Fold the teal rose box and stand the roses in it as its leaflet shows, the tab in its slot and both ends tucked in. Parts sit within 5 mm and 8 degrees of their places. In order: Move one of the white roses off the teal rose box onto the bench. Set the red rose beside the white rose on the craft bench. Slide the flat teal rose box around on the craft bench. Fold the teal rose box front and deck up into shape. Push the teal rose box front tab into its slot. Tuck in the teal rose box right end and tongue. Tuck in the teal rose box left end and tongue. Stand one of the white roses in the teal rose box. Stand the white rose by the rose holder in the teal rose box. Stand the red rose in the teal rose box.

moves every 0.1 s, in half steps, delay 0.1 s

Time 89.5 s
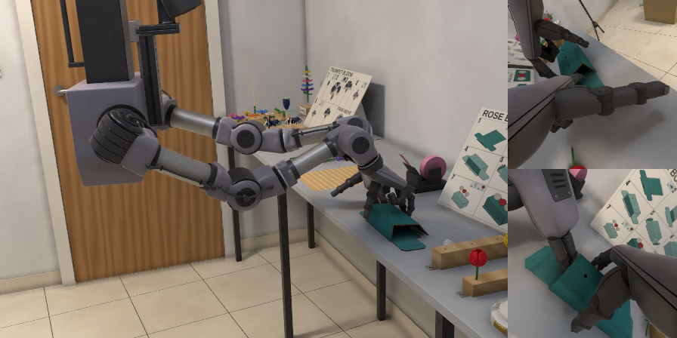C516 R580647624494599490595509529096t515487623i526604625m505606625r489540567l473537560e485622619 L577655660506598518478484596096t611492576i530357598m505344598r489462559l473464554e492603681

Li500504504m500496494
Li500503503m500497495
Li499505506m500501501
Li499507508m500504505
Li499510511m500507510
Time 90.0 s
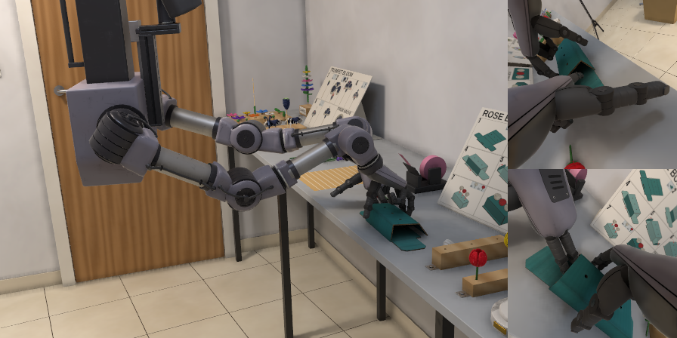C516 R580647625494599490595508529096t515487623i526604625m505606625r489540567l473537560e485622619 L576656661505598519477482596096t611492576i531354593m505340593r489462559l473464554e492603681

Lm500510513
Li499510511m500510513
Li499510510
Lm500506508
Li499508508m500502503
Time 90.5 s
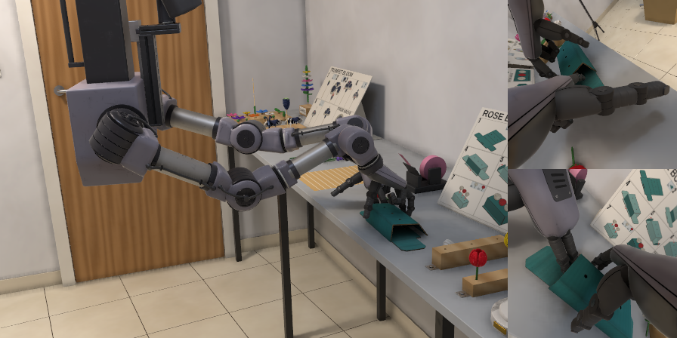C516 R580647624494599490595509529096t515487623i526604625m505606625r489540567l473537560e485622619 L577655660505598518477484596096t611492576i530358599m505344599r489462559l473464554e492603681

Li499506506m500498498
Li500504504m500496494
Li500503504m500496494
Li500503503m500496494
R490514503 Lm500496494
R492518503499500504500 Li499505505m500496494
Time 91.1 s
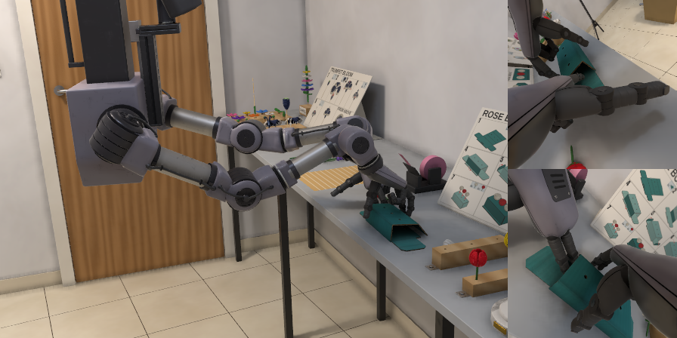C516 R580647625494599490595509529096t515487623i526603625m505606625r489540567l473537560e485622619 L576655661505598519477482596096t611492576i531355595m505341594r489462559l473464554e492603681

R494522503499502504500 Li499507508m500497496
R494524503499502506500 Li499508510m500499498
R496522503499502506500 Li499508509m500500499
R498522502499504506500 Li499510511m500504505
R498520502499504506500 Li499506507m500508510
